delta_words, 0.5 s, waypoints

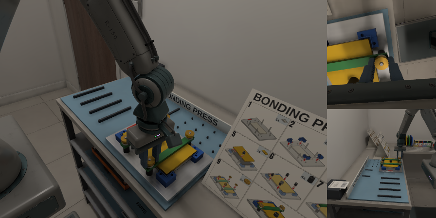R -6 421 358, 0 100 0, -78 0 -62, 27. Base. Camera 1323, 4 58 82, 100 -7 0

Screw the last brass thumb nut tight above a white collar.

R left 1 away 1 cw 66 close 5 B500500500
